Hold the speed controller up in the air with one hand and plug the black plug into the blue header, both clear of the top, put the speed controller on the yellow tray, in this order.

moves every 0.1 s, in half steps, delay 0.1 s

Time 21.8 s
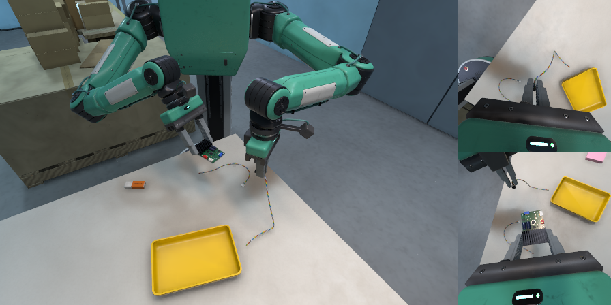C542 R480615378544583466439500421050e382611432 L517619361503600498453499412007e585581424

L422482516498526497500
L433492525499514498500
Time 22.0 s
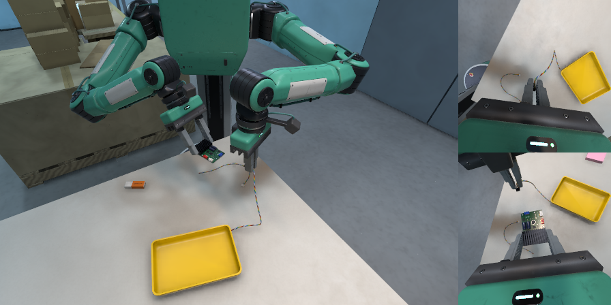C542 R480615378544583466439500421050e382611432 L509616362504600497442500418007e580579421

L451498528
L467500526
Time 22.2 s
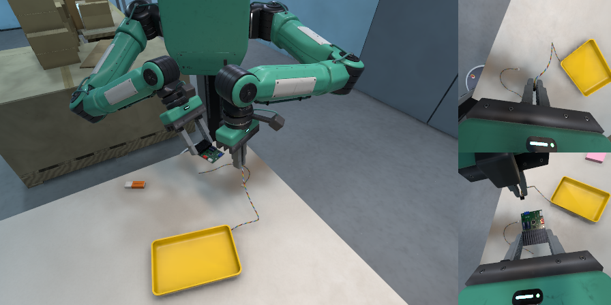C542 R480615378544583467439500421050e382611432 L502616364504600496439500421007e576578419

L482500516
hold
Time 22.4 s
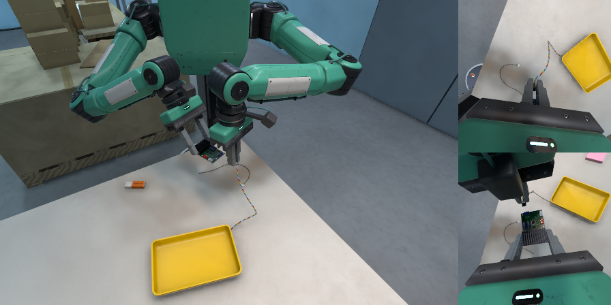C542 R480615378544583466439500421050e382611432 L500616367504600496439500420007e574579419

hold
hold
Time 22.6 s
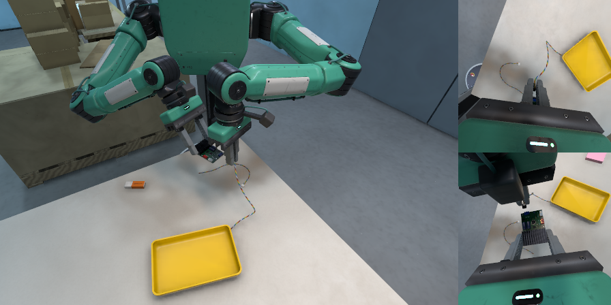C542 R480615378544583466439500421050e382611432 L499616367504600497439500420007e573579418

hold
hold
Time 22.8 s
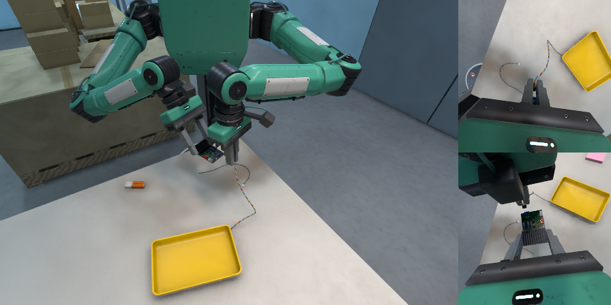C542 R480615378544583466439500421050e382611432 L499616367504600497439500420007e574579418

hold
L495494503500502500500e496488498
L492492503e492482495
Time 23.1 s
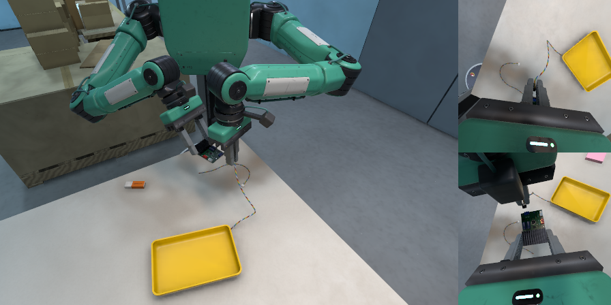C542 R480615378544583466439500421050e382611432 L499616367504600497439500421007e574579418

R499498503 L489490502501502502500e492478495
L489490502501502502500e492480495
